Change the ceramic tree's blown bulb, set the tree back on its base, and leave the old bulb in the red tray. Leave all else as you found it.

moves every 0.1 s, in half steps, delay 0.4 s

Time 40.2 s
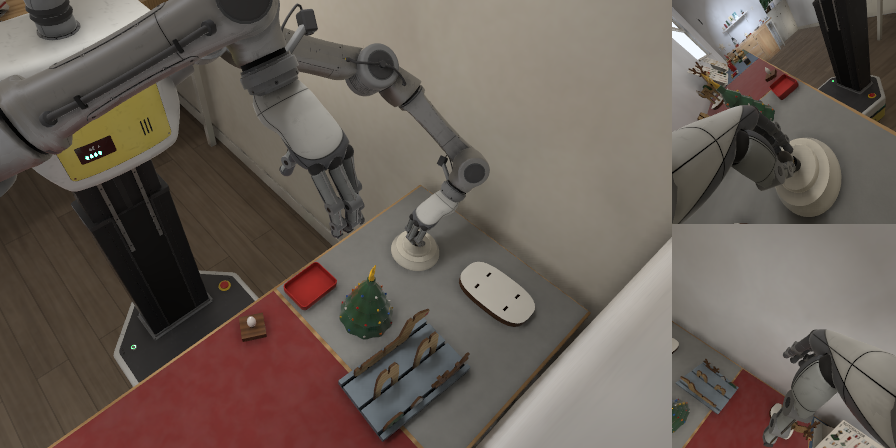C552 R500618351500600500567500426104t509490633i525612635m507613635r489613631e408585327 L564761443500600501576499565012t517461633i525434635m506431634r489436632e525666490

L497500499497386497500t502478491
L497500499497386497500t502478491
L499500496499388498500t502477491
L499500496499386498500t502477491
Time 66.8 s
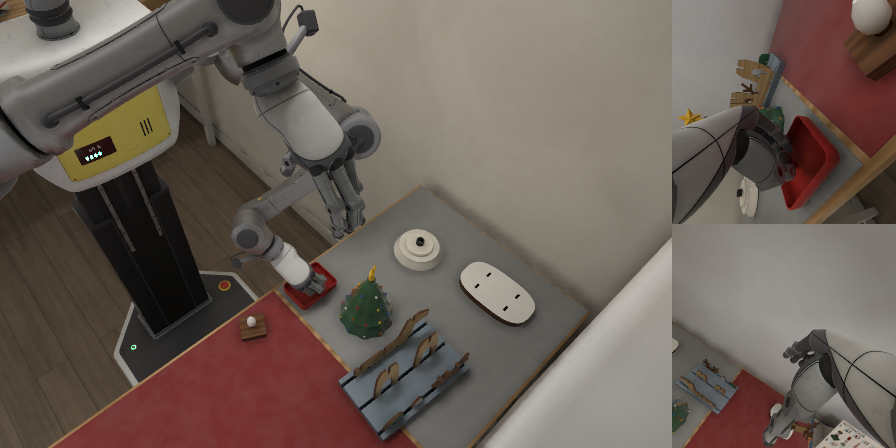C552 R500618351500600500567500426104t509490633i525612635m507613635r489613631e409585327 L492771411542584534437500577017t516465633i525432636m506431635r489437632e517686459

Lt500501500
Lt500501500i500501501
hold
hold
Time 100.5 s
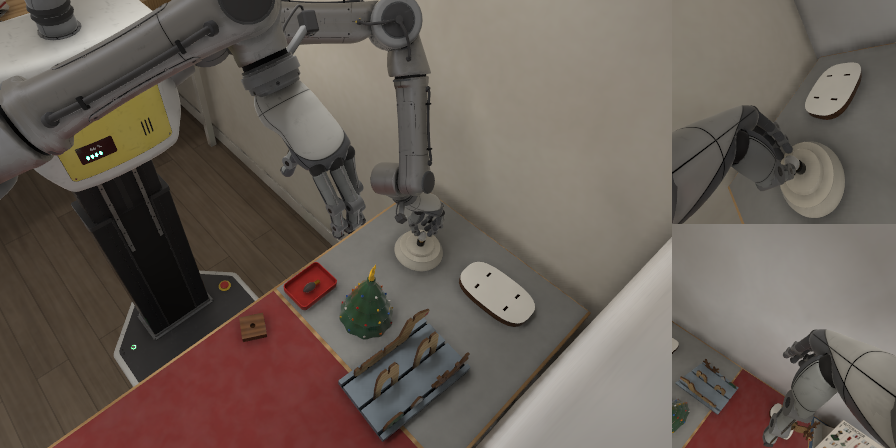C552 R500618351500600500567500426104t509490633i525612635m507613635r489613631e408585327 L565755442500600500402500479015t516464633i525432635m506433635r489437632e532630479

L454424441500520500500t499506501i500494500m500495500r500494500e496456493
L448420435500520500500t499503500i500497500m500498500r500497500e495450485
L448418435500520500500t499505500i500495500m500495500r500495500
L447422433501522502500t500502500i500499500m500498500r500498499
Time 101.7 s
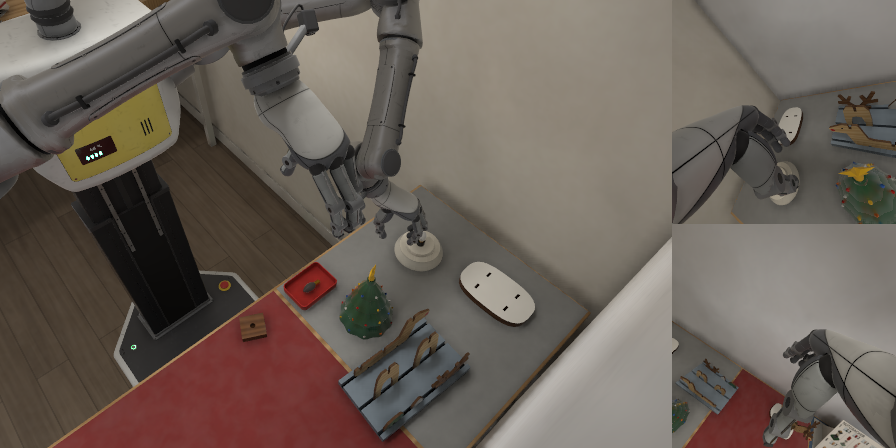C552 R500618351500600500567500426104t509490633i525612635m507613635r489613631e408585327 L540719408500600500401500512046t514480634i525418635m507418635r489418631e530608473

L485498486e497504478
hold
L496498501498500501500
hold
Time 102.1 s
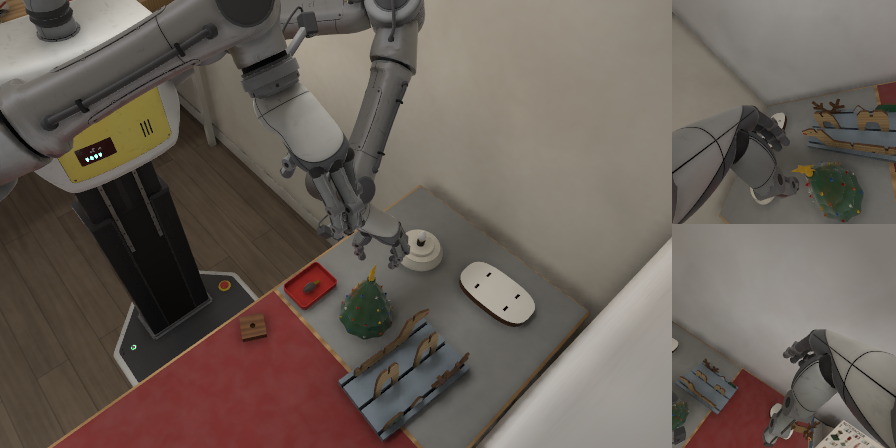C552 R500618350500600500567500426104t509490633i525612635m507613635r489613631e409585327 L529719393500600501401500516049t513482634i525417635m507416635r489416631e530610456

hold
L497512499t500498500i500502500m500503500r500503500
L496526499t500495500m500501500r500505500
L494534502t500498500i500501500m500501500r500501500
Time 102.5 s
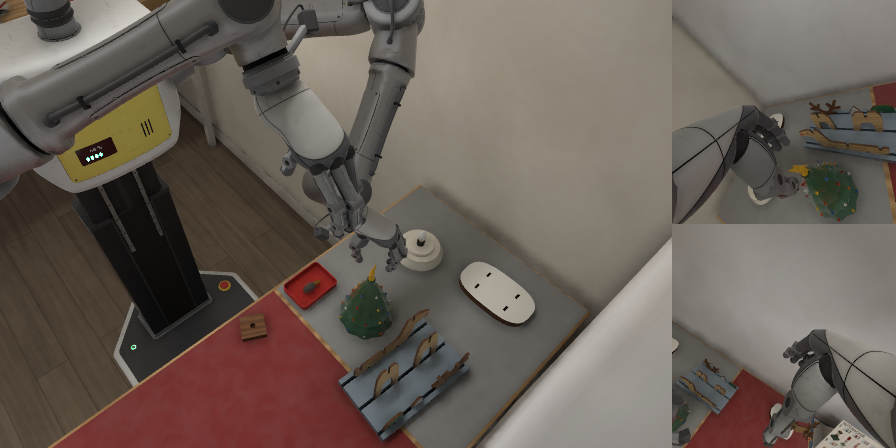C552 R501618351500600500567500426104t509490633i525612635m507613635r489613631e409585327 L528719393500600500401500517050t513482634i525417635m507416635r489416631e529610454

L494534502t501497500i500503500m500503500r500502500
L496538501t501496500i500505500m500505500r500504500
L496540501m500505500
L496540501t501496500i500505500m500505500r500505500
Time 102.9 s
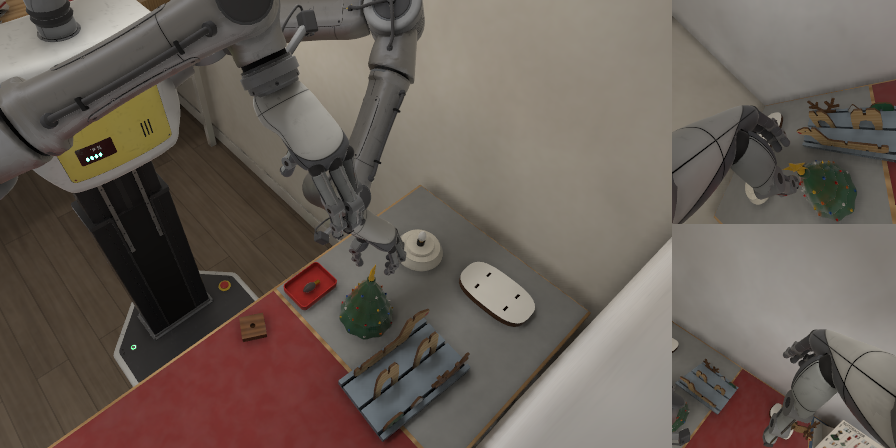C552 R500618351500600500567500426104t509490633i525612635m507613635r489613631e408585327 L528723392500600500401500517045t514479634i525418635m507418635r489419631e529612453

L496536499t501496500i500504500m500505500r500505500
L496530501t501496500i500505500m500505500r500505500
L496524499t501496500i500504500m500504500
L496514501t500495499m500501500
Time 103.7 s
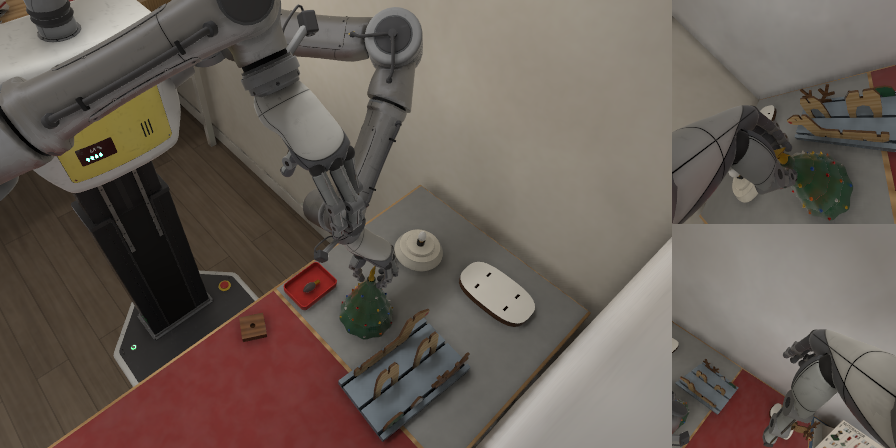C552 R500618351500600500567500426104t509490633i525612635m507613635r489613631e409585327 L527738392500600500401500517026t515471634i525429635m507429635r489428631e530623448

Lt502479493i499512496m500507498r500506500
Lt502479492i499512496m500507498
Lt501480493i498512496m500507498r500502500
Lt501481493r500502500
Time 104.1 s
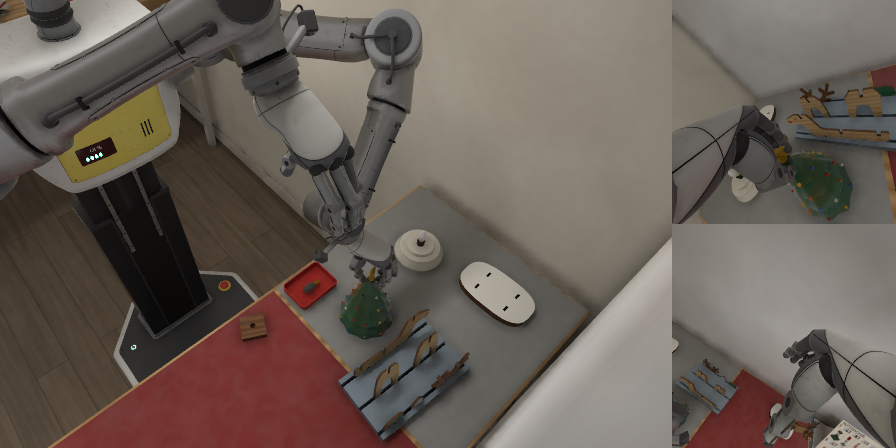C552 R500618351500600500567500426104t509490633i525612635m507613635r489613631e409585327 L527738393500600500401500517018t516465633i524432635m506431635r489431631e530624448

Lt501480492i498512496r500502500
Lt501479492i499513496m500508497r500502500
Lt501479492
L498496501t501479492
L498486501t501479492
L501472502t501479492
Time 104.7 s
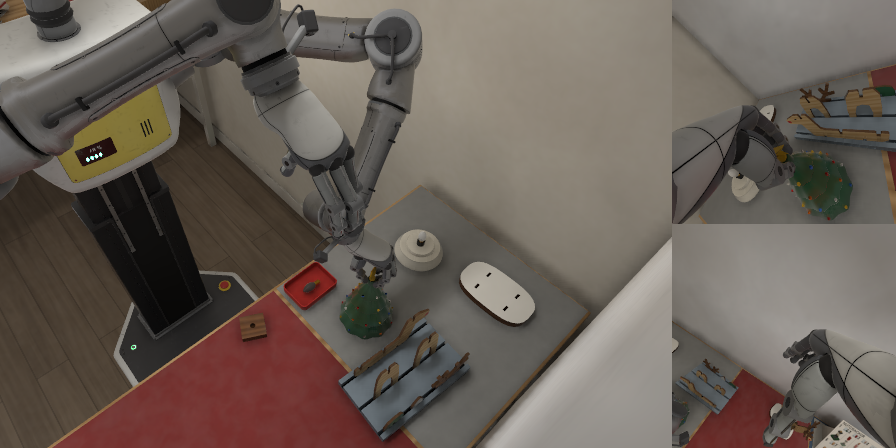C552 R500618351500600500567500426104t509490633i525612635m507613635r489613631e409585327 L527738392500600500401500517011t517461633i524435634m507433635r489437631e530624448

L506458513t502478492i498513495m499509497r500501500
L515452527500502500500t502478492i498514495
L526442542500504500500t502478491m499510496r500502500e501450556
L535434552500504500500t502478491
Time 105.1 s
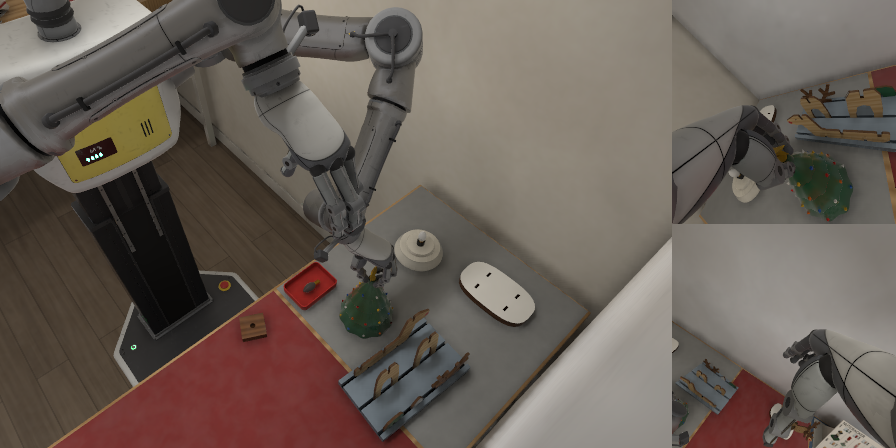C552 R501618351500600500567500426104t509490633i525612635m507613635r489613631e409585327 L528737393500600500401500517011t517461633i525436635m507433635r489438631e530623448

L540430554500504500500t502478491i497514495
L540434559502504499500t502478491
L542436560t501478491
L546444565500504500500t501478491
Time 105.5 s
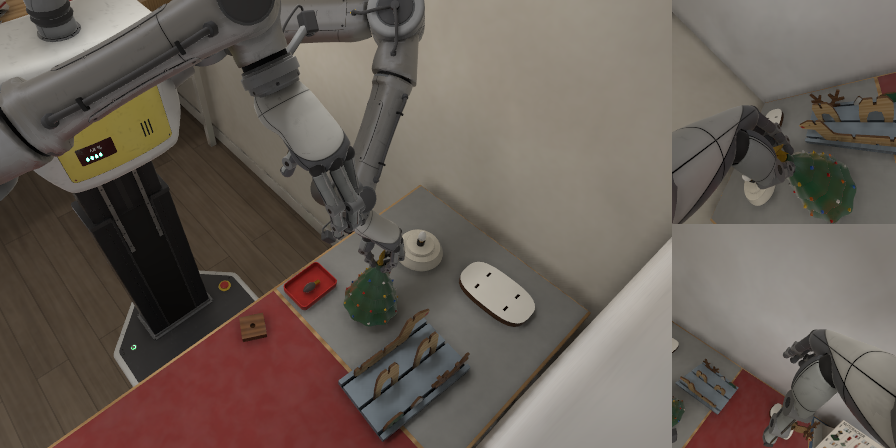C552 R501618351500600500567500426104t509490633i525612635m507613635r489613631e408585327 L532727399500600500402500518010t517461633i526436635m506433635r489439631e531615457

L553454573500506500500t501478491
L558466582500506500500t501478491
L564482589500506500500t501478491
L566494590500506500500t501478491
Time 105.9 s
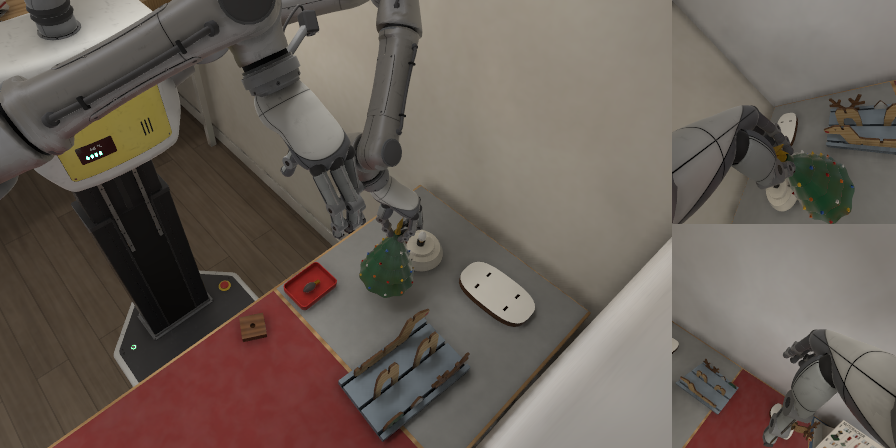C552 R501618351500600500567500426104t509490633i525612635m507613635r489613631e408585327 L542714411500600500402500521010t517461633i525436635m506433635r489440631e529605476

L560500584t501478491
L552500572499504498500t501478491
L537498551499504498500t501478491
L522496537t501478491e489512525
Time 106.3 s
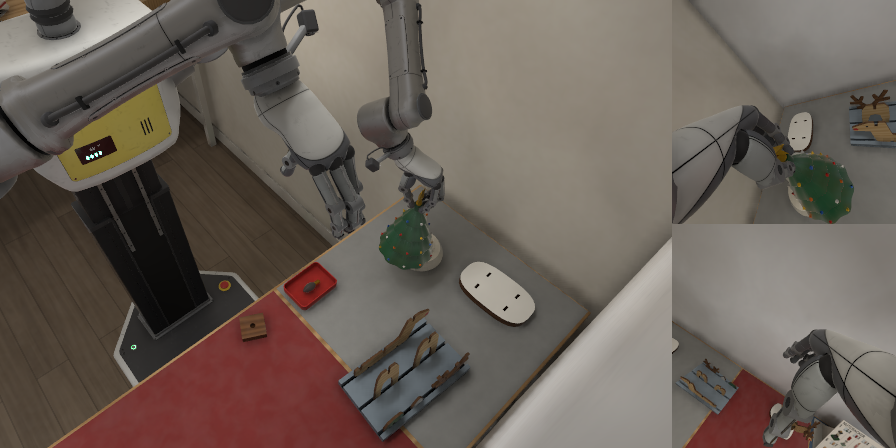C552 R500618351500600500567500426104t509490633i525612635m507613635r489613631e408585327 L553709425500600500403500525010t517461633i525436635m506433635r489440631e523602498

L510496518t501478491e495508512
Lt501478491e501506502
Lt501478492
Lt501478492
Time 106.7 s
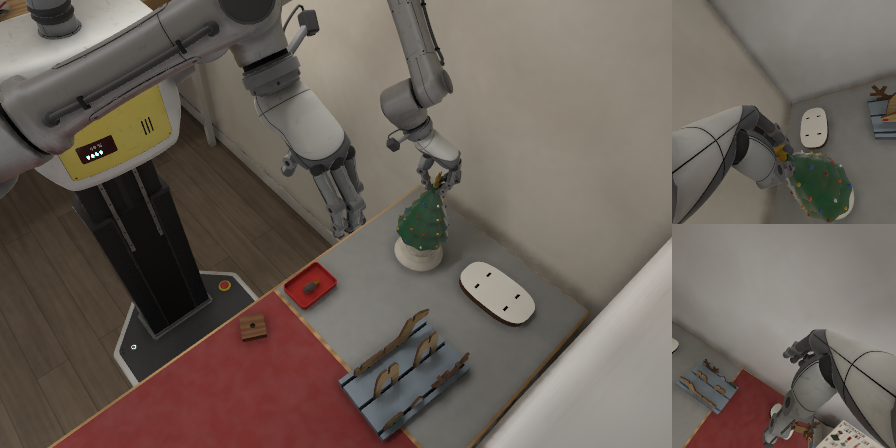C552 R501618351500600500567500426104t509490633i525612635m507613635r489613631e408585327 L565710441500600500404500528010t517461633i525436635m506433635r489440631e518604511

Lt501478491
L496494501t501478491m501510496
L496496501t501478491
L496506499t500478491
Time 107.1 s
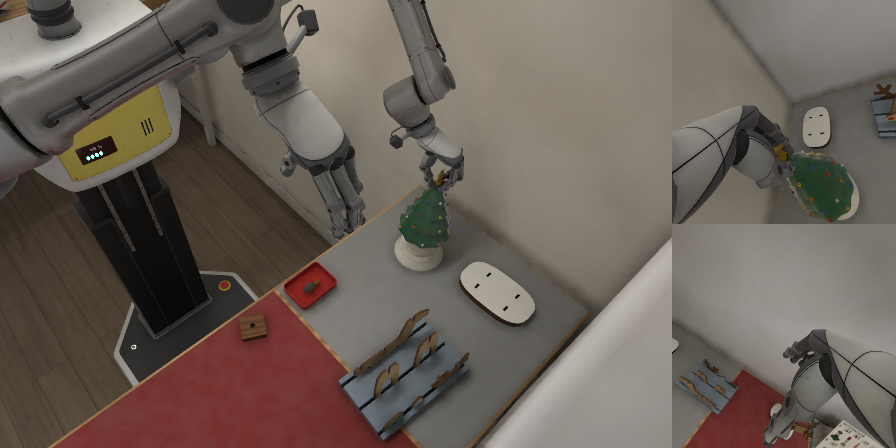C552 R501618351500600500567500426104t509490633i525612635m507613635r489613631e408585327 L566711442500600500404500528010t517461633i525436635m506433635r489440631e517605514

L495520497t500478491
L497538497t500478491
L497550499t500478491
L497552499t500479491
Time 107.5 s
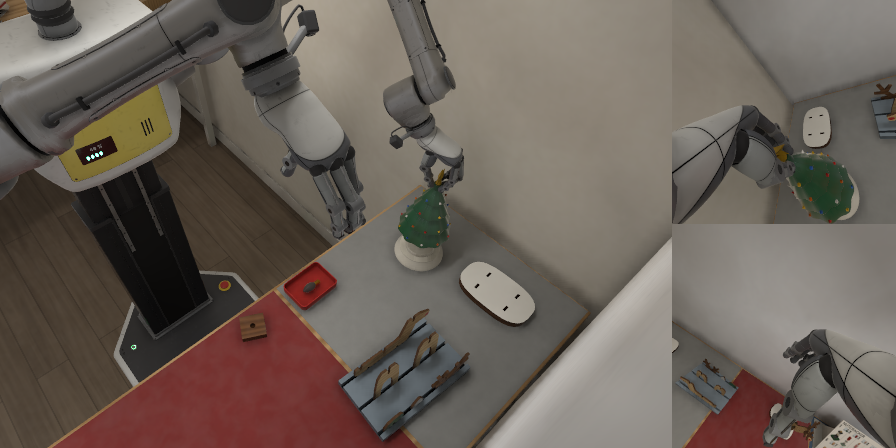C552 R501618351500600500567500426104t509490633i525612635m507613635r489613631e408585327 L566711442500600500404500528010t517461633i525436635m507433636r489440631e517605514

L496548499t500478491
L496538499t501478491
L494528500t501478491
L496520499t501479491
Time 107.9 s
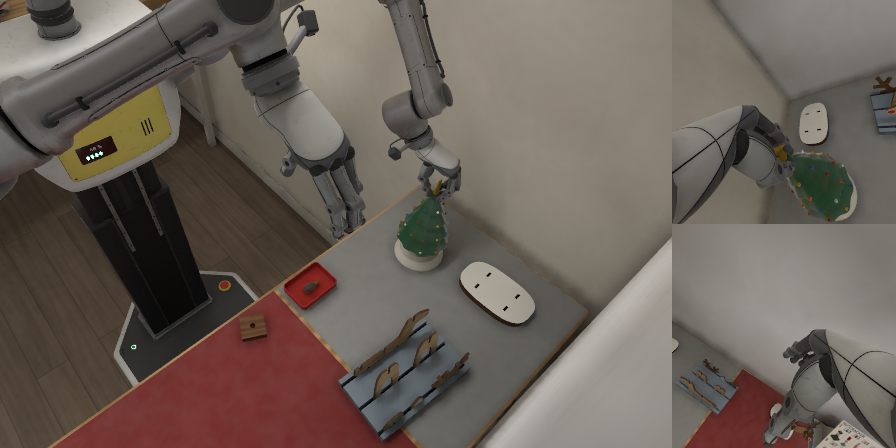C552 R501618350500600500567500426104t509490633i525612635m507613635r489613631e408585327 L566720442500600500404500528010t517461633i525436635m507433636r489440631e520607509

L496516501t501479491m499511495
L496508501t501479491
Lt501478491
Lt501477491
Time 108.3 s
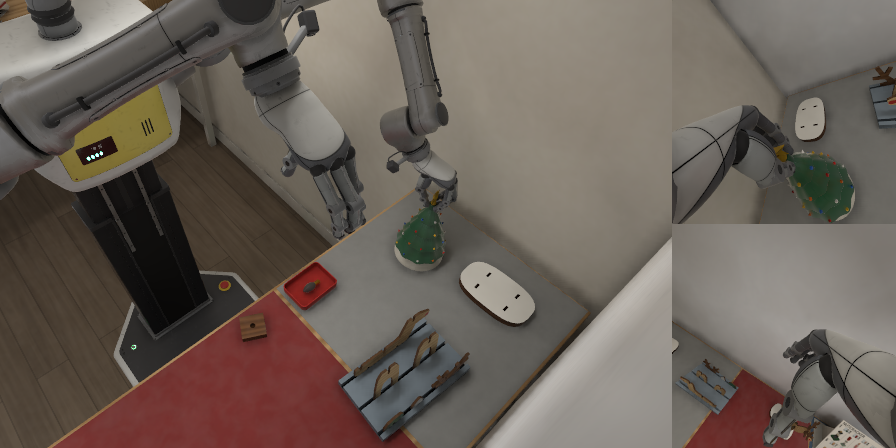C552 R501618351500600500567500426104t509490633i525612635m507613635r489613631e408585327 L566729442500600500404500528010t517461633i525436635m507433636r489440631e524611504

Lt501478491
L498500501t500482493i498510496m500508497
L498498501t500493498i499504499m500503499
L497496499t500500499i500499500m500499500
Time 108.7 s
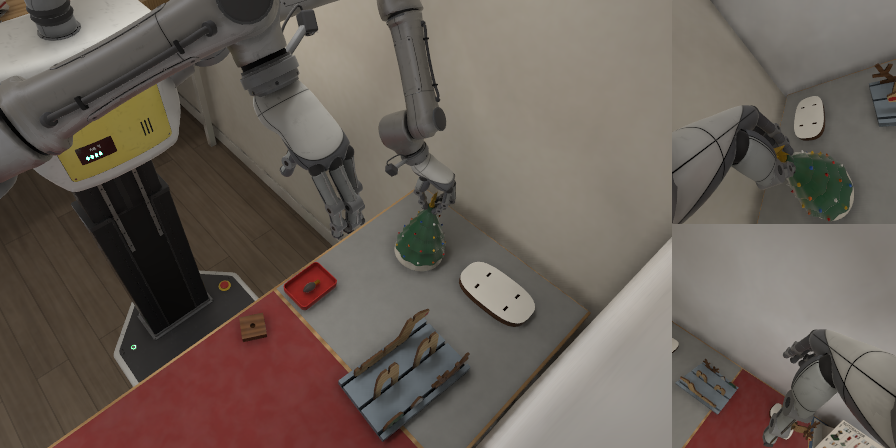C552 R500618351500600500567500426104t509490633i525612635m507613635r489613631e408585327 L566730442500600500404500528010t517462633i525437635m506434635r489440631e524613503

Lt500500499r500499500
Lt500500499i500499500m500499500r500498500
L498496501t500499500i500499500m500499500r500498500
Lt500501500i500497500m500497500r500497500
Lt500502500i500497500m500497500r500497500
hold
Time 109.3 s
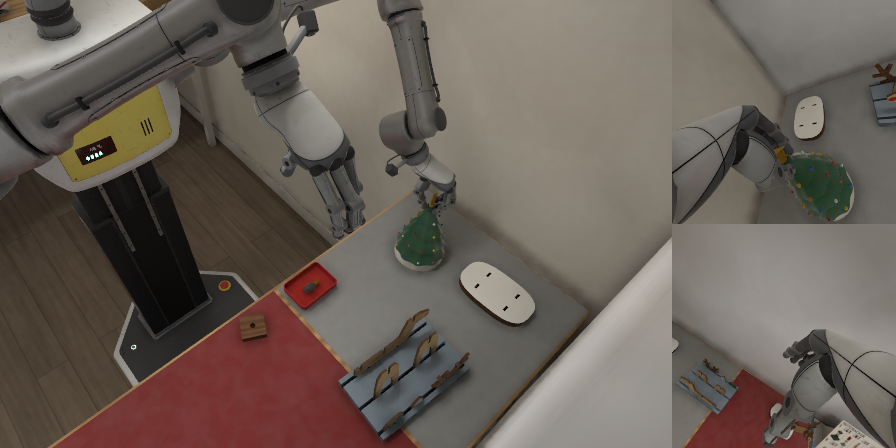C552 R501618351500600500567500426104t509490633i525612635m507613635r489613631e408585327 L566730442500600500404500528014t516465633i525436635m506433635r489440631e524613503

hold
Lt500501500i500498500m500499500r500498500
L496488501t499503500i500496500m500498500r500493500
L496476499t500503501i500497500m500499500r500493500
L496468499t499505501i500495501m500496500r500491500
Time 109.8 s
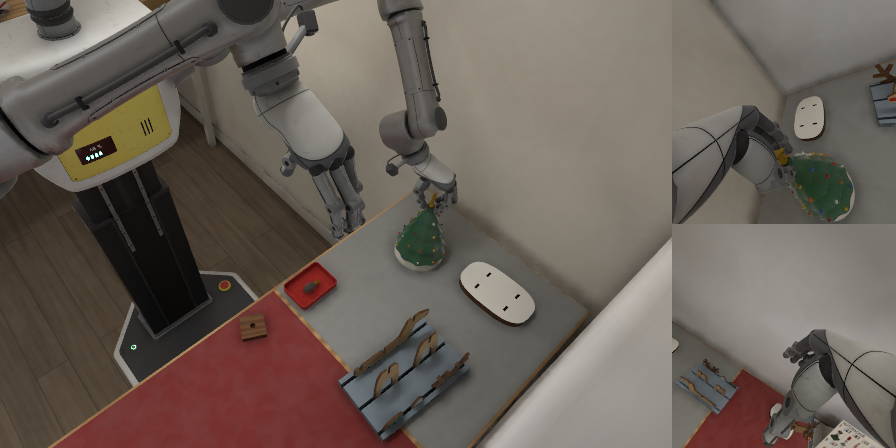C552 R500618351500600500567500426104t509490633i525612635m507613635r489613631e408585327 L566730442500600500404500528020t516467633i525432635m506430635r489436631e524613503

L496466501t500502501i500498501m500498500r500496500e494484506
L496458501t499505500i500495500m500496500r500495500e490480509
L496450499t500501500i500500499m501500500r499500500e488478514
L493446498t499503500i500497500m500497500r500497500
L488444495t500501500i500499500m500499500r500499500
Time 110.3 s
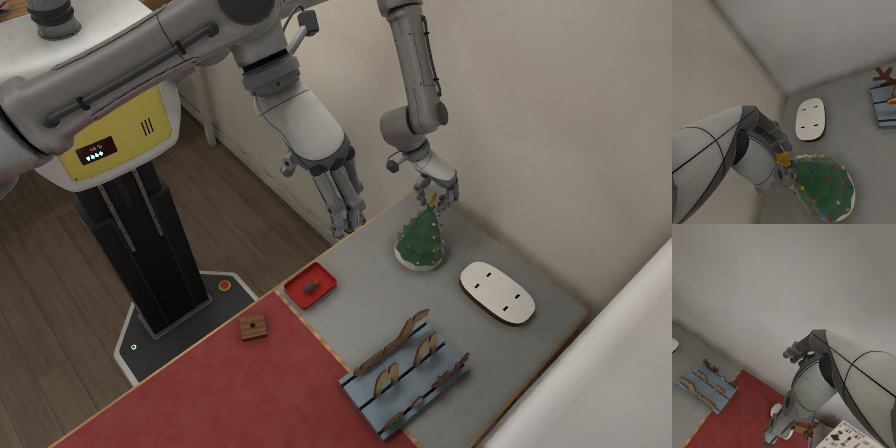C552 R501618351500600500567500426104t509490633i525612635m507613635r489613631e408585327 L566727442500600500404500528027t515471634i525428635m506427635r489427631e523611505

L477446486t499504500i500495500m500496500r500496500
L463446476t500501500i500499500m500499500r500499500
L449446464t499503500i500497500m500497500r500497500
L440448456t500501500i500499500m500499500r500499500
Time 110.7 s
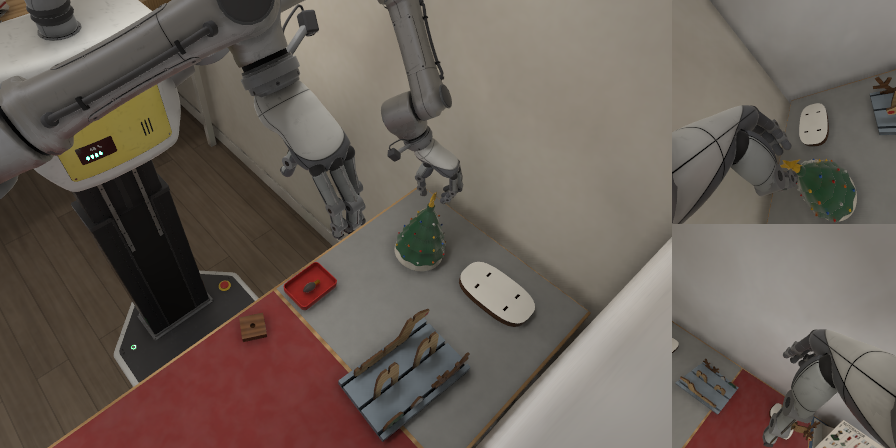C552 R500618351500600500567500426104t509490633i525612635m507613635r489613631e408585327 L566717442500600500404500528033t515474634i525425635m507425635r488424631e520606509

L446458461t499504500i500496500m500496500r500496500
L459470471t499505500i500496500m500496500r500496500
L477484486
Li500498500
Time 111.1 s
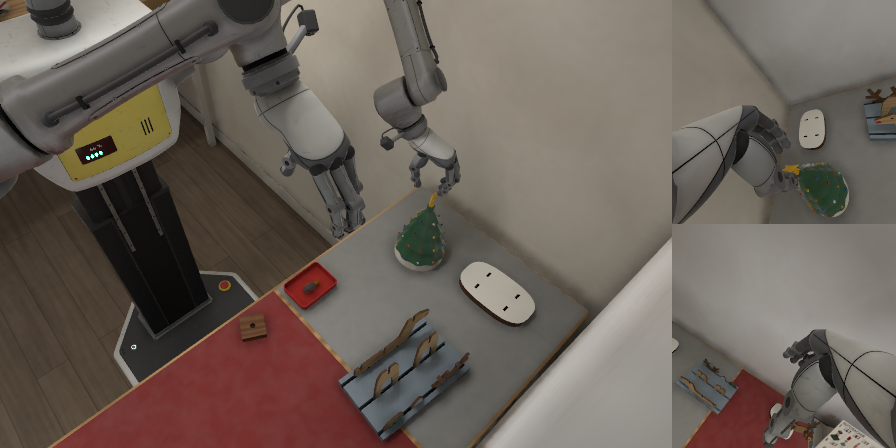C552 R500618351500600500567500426104t509490633i525612635m507613635r489613631e408585327 L560707437500600499404500528039t514477634i525422635m507421635r488421631e517604513

hold
hold
hold
hold
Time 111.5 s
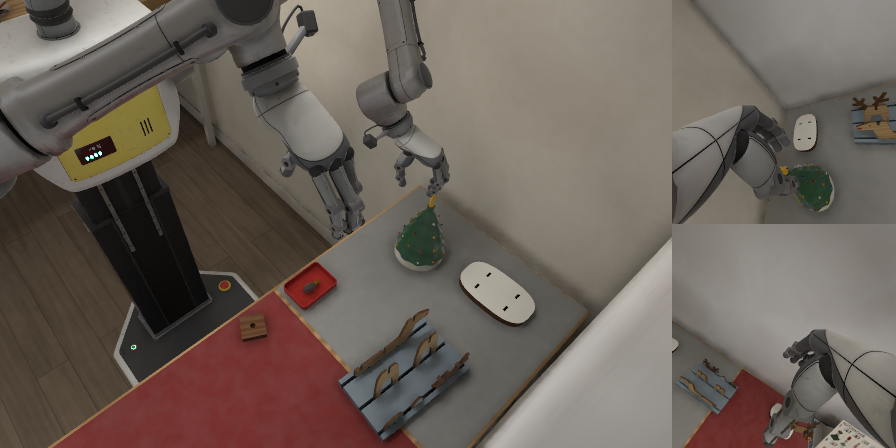C552 R500618350500600500567500426104t509490633i525612635m507613635r489613631e408585327 L552700431500600500404500528048t513482634i525417635m507417636r488416631e517602512

hold
hold
hold
hold
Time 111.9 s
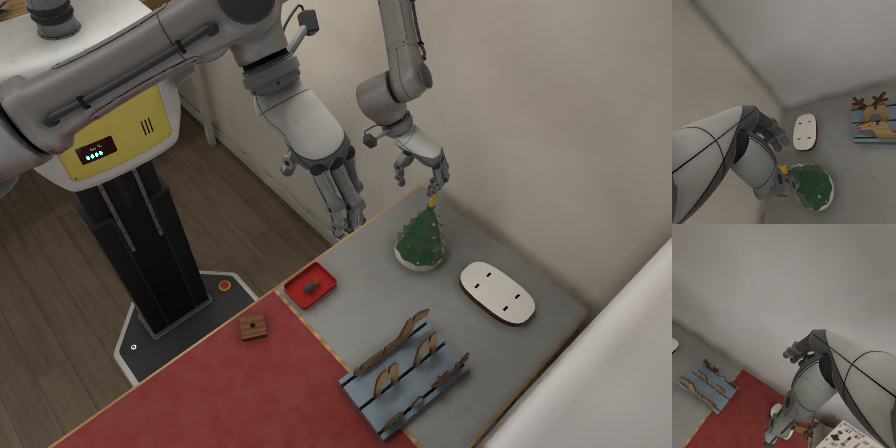C552 R501618351500600500567500426104t509490633i525612635m507613635r489613631e408585327 L552700431500600500404500528050t513482634i525416635m507417636r488416631e517602512

hold
hold
hold
hold
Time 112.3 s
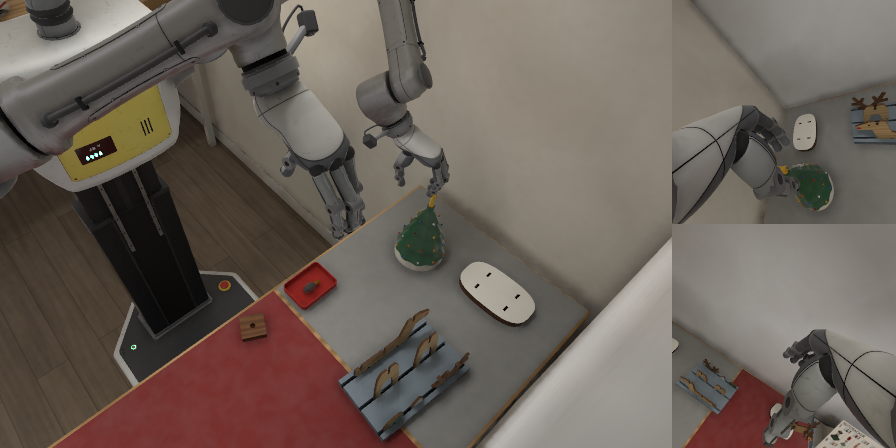C552 R500618351500600500567500426104t509490633i525612635m507613635r489613631e408585327 L552700431500600500404500528050t513482634i525416635m507417636r488416631e517602512

hold
hold
hold
hold
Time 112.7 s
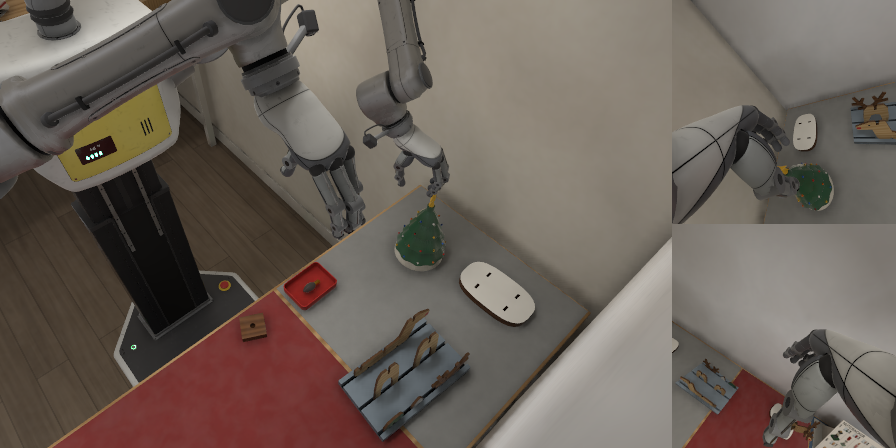C552 R500618351500600500567500426104t509490633i525612635m507613635r489613631e408585327 L552700431500600500404500528050t513482634i525416635m507417636r488416631e517602512

done
